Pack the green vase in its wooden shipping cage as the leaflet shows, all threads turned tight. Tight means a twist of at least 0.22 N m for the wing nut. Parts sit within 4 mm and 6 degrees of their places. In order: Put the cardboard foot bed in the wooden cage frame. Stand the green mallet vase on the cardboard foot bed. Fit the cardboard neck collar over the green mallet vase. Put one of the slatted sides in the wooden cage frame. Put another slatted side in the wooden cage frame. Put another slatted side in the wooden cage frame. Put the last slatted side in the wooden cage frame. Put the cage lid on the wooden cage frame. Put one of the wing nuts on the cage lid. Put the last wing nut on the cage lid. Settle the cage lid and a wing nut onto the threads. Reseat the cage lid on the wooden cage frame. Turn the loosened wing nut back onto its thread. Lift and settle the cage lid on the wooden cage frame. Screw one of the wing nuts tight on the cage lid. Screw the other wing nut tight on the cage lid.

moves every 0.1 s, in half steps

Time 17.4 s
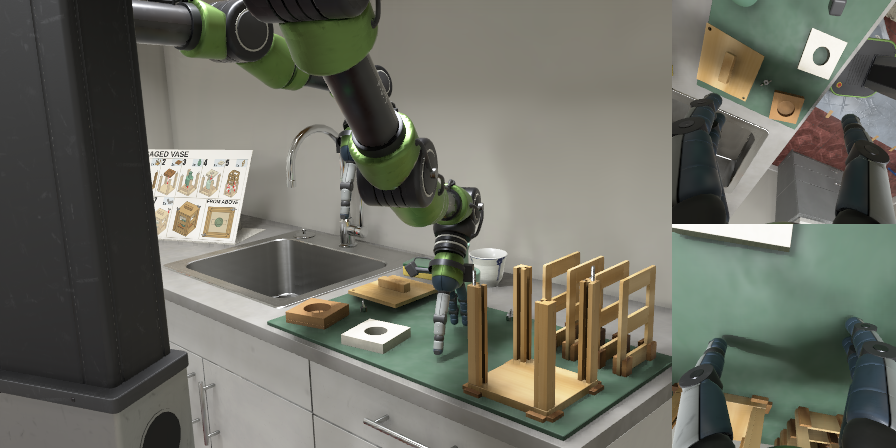C514 R548631574500600500541500591126t500425646i512574647m488574647e521545516 L509576610500600500459500409126t500575645i512426647m488426647e459491567

R497496497 L493496494
L495496497500500498500
L503498505505500495500
L518498519511500488500
L534494532519498482500e495556495
L545490543524498477500e489570487
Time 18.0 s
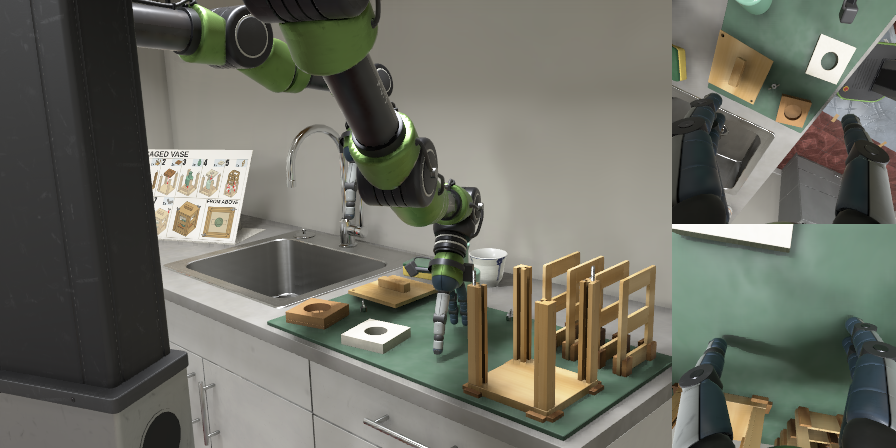C514 R547631574500600500541500591126t500425646i512574647m488574647e521545516 L513576614505600505459507409126t500575645i512426647m488426647e458495567

L548484548529498474500e487570485
L545480543529498472500
L537476535526500475500
L525480524519500482500
L511486513511500488500
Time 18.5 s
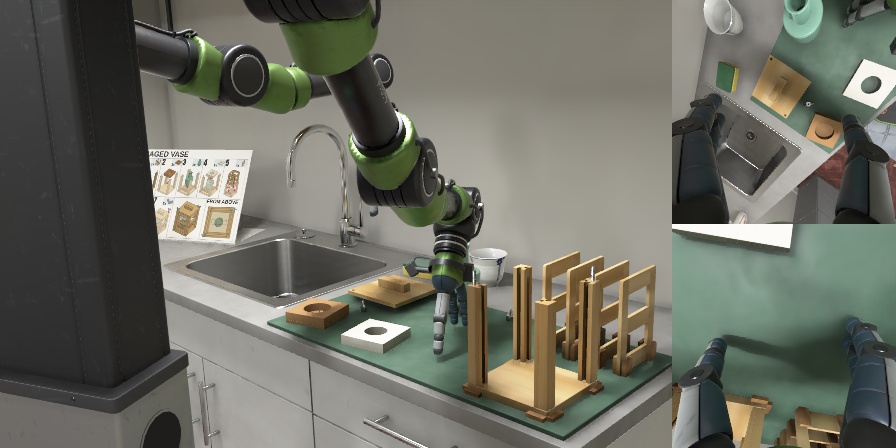C514 R547631574500600500541500591126t500425646i512574647m488574647e521545516 L523572623522595523464530412126t500575645i512426647m488426647e456509564

L503492503
hold
hold
hold
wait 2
R501496504509500496500 L487506503507500497500
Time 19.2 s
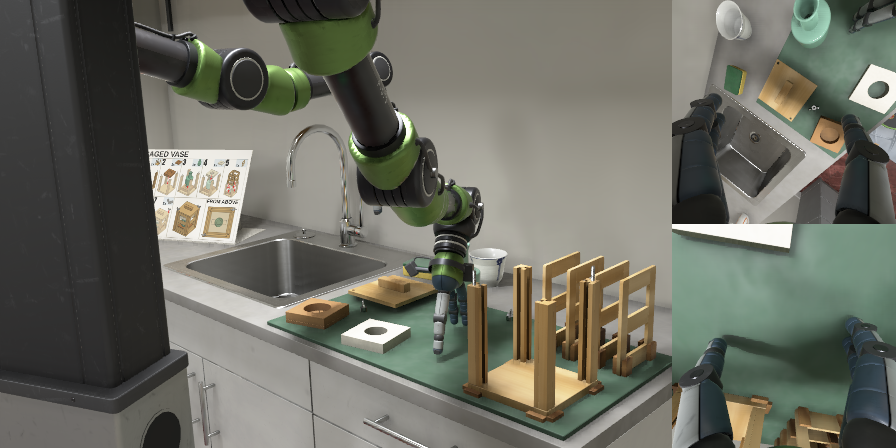C514 R547631574500600500541500591126t500425646i512574647m488574647e521545516 L524572624524594525465533412126t500575645i512426647m488426647e456510564

R505494513521500490500 L477514511512500492500
R508484520537500482500 L456526521524498487500
R507472522551500477500 L438530527531498480500
R500448510557500474500 L416528518538498478500
R494428492557500474500 L400518506542498477500
